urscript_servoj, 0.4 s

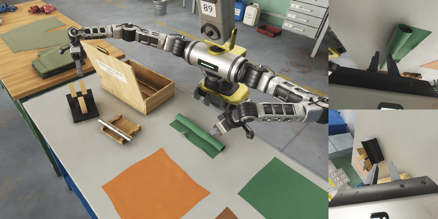R joints 114 65 -116 41 -37 87 10, 515 -506 112, 40 58 -71, -40 -59 -70, 29. L joints 107 77 -99 122 -58 75 -55, 340 213 50, -5 -52 -85, 99 -12 1, 22. Torso joints 228. Base. Camera 1009 524 780, -56 -51 -66, -67 74 0
servoj([1.9951, 1.1377, -2.0224, 0.7230, -0.6380, 1.5257, 0.1690]) # right
rq_move(187) # right
servoj([1.8661, 1.3469, -1.7284, 2.1247, -1.0107, 1.3064, -0.9556]) # left
rq_move(203) # left
set_torso([0.228])
set_base([0.000, 0.000, 0.0000])

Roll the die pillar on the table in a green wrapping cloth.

servoj([1.8398, 1.3535, -1.7406, 2.1253, -1.0215, 1.2861, -0.9722]) # left
set_base([0.000, 0.000, 0.0001])
